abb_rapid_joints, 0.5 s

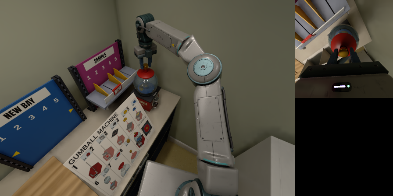R joints -8 57 66 52 130 -94 10, 605 349 328, 1 0 -100, 70 -72 0, 38. Torso joints 597. Base. Head 15 49. Camera -1 171 766, 64 18 -75, 27 -96 0
MoveAbsJ [-8.5,56.7,65.7,51.9,130.0,-93.6,10.3], vmax, fine, tool0;
g_MoveTo 37.5;
Set_torso [597.5];
Set_base [0.0,0.0,0.0];
Set_head [15.5,48.7];

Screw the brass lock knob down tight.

MoveAbsJ [-7.2,59.9,73.5,51.6,123.4,-96.5,-49.0], vmax, fine, tool0;
Set_head [15.4,48.7];
